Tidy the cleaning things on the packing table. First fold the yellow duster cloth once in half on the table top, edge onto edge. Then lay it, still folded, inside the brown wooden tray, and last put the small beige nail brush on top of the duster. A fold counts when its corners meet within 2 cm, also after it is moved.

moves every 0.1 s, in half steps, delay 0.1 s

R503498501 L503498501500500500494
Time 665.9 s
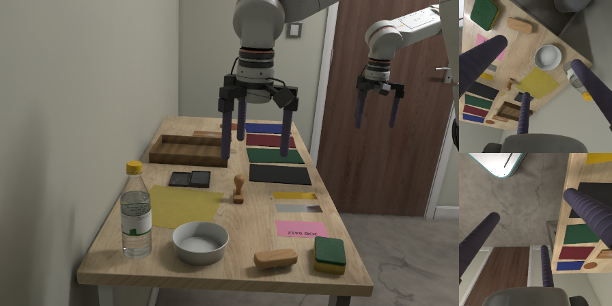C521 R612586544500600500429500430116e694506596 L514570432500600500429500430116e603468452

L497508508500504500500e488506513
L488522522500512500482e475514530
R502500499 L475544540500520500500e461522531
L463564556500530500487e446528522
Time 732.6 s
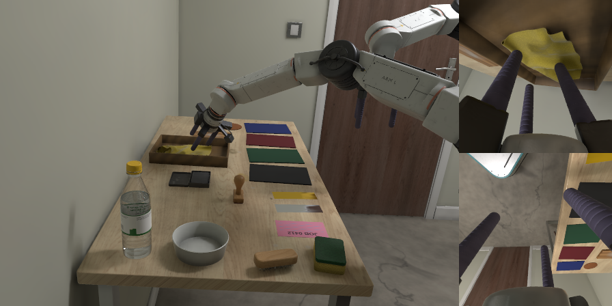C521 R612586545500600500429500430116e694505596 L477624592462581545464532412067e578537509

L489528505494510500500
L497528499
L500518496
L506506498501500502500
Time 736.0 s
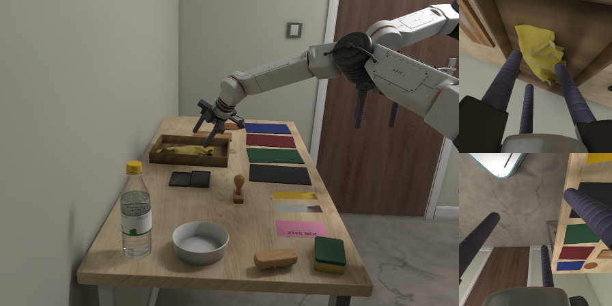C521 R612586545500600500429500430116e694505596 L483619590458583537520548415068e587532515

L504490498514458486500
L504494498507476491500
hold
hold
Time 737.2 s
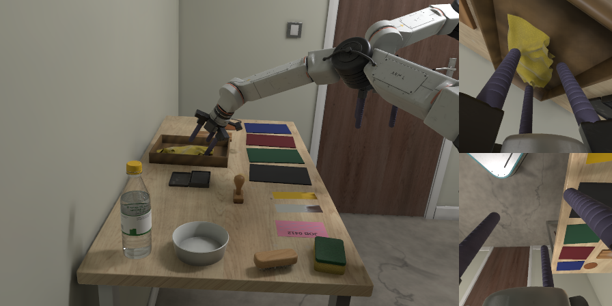C521 R612586545500600500429500430116e694505596 L481626586457584533544552426070e587535516

L504502498
hold
hold
L496498506
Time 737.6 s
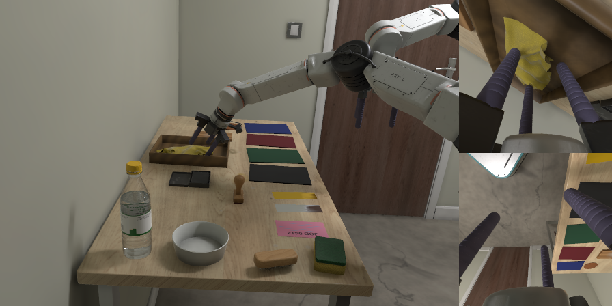C521 R612586545500600500429500430116e694505596 L482627586457584533544552426070e588537516

L491498515
L488500518502500499500
L489500515
L495504509
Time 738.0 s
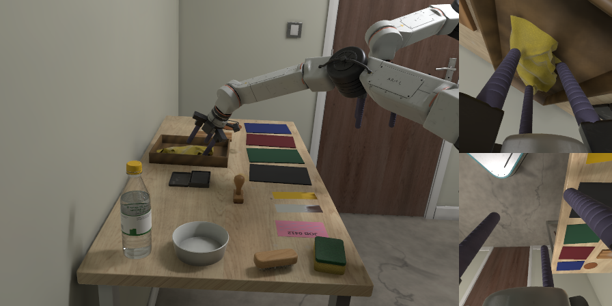C521 R612586545500600500429500430116e694505596 L479627590457584534544552427070e585542516

L499504503501500502500
L502502499
hold
L511502495
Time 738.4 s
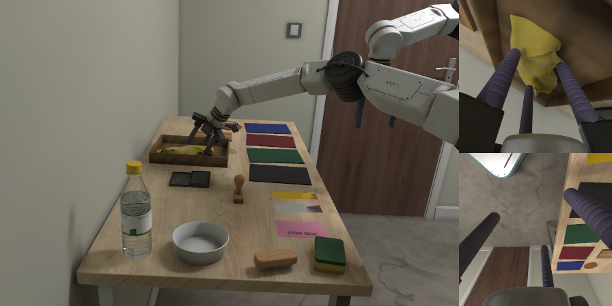C521 R612586544500600500429500430116e694505596 L479628591457584534544552427070e583545515

L521502493
L527500493
L529500492
L527502493
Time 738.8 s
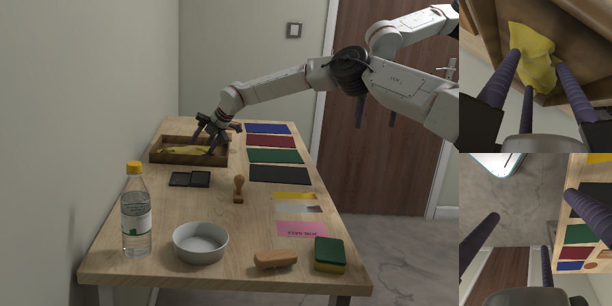C521 R612586545500600500429500430116e694506596 L483628590457583534544552427070e587541517

L527502493
L527502493
L525502492e506484500
L517502495
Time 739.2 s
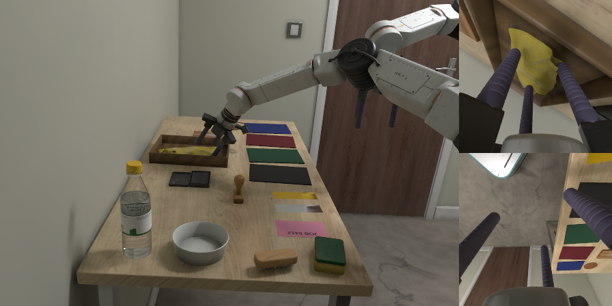C521 R612586545500600500429500430116e694505596 L488628589456583534543552427069e592535518

hold
hold
hold
L503496490
L504490483499500498500e492486490
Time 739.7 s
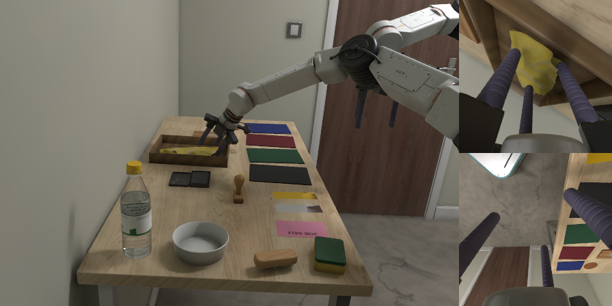C521 R612586545500600500429500430116e694505596 L489628589457584534544552427069e592533518

L503480475e488474486
L498468475e486468482
L492456481e484474483
L484446493
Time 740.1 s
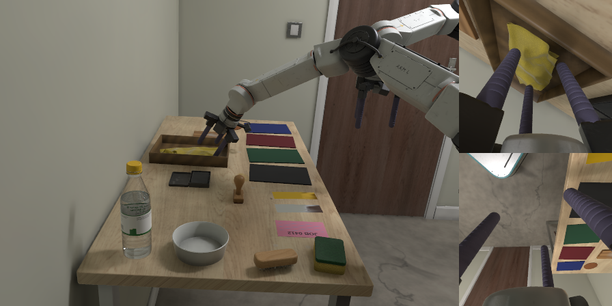C521 R612586545500600500429500430116e694506596 L489625585457584533544552427070e591527515

L467450503
L453458506
L453468506
L463476504
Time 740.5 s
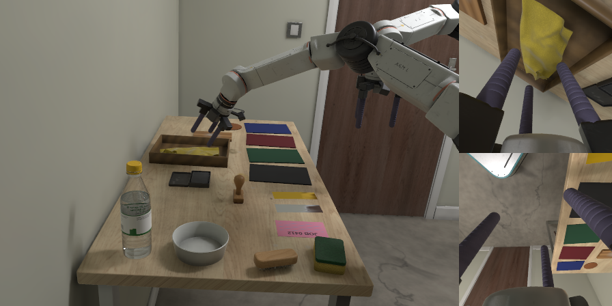C521 R612586545500600500429500430116e694506596 L482614585457584533544551426070e586526512

L481486501
hold
L502496499
hold
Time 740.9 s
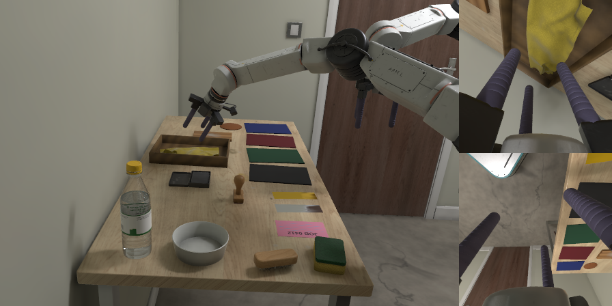C521 R612586544500600500429500430116e694505596 L476611586458584533544551426070e582530511

hold
L516506496
L530514494
L540516497
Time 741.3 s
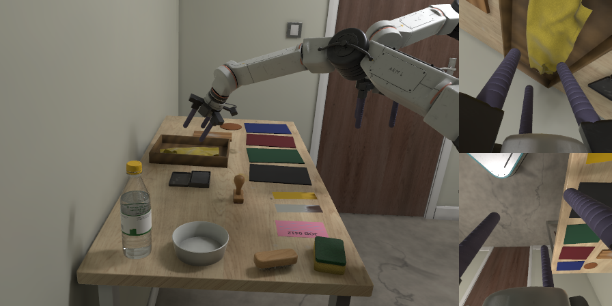C521 R612586544500600500429500430116e694506596 L478613586457584533544551427070e584528512

L544518497
L542520496
L531516496
L516506496500498500500
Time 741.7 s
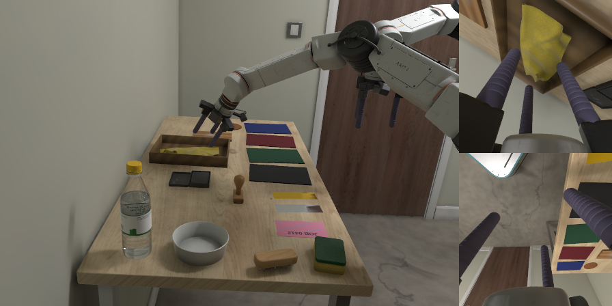C521 R612586545500600500429500430116e694505596 L486617585457584533544552426070e589524513

L507500497
hold
hold
L503504512
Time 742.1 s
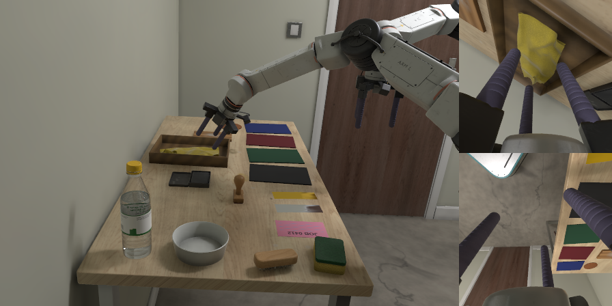C521 R612586545500600500429500430116e694506596 L488618585457584533544552427070e591524514

L505510524502502499500
L508516525
L507520517
L506520508
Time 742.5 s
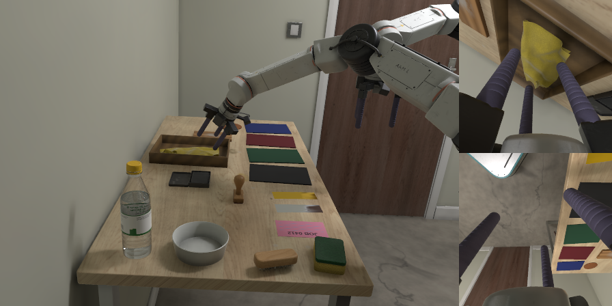C521 R612586545500600500429500430116e694506596 L489621590458584534544552427070e590529515

L504520498501500502500
L503518492
L505516491
L503514492
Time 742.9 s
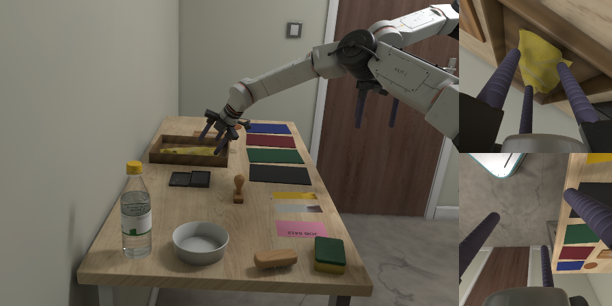C521 R612586545500600500429500430116e694505596 L490626590457584534544552427070e590530516

L503512492
hold
L502498495
L500490496
